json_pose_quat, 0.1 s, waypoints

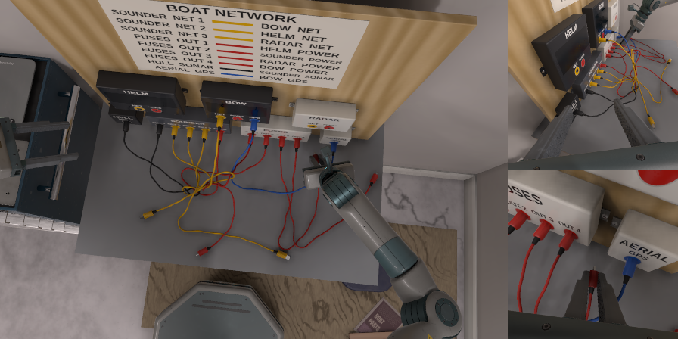R 704 -265 55, 49 14 -86, 28 -96 0, 15. L 630 379 265, 37 -72 -58, -89 -45 0, 74. Base. Camera 394 -110 1271, 21 2 -98, 11 -99 0
{"right": {"position": [0.704, -0.265, 0.055], "rotation": [0.035, -0.955, -0.135, -0.260], "gripper": 0.015}, "left": {"position": [0.630, 0.379, 0.265], "rotation": [0.240, 0.759, -0.464, 0.388], "gripper": 0.074}, "base": [0.000, 0.000, 0.000]}

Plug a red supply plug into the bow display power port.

{"right": {"position": [0.691, -0.248, 0.112], "rotation": [0.036, -0.956, -0.133, -0.258], "gripper": 0.000}, "left": {"rotation": [0.241, 0.760, -0.464, 0.385]}, "base": [0.001, 0.000, 0.000]}
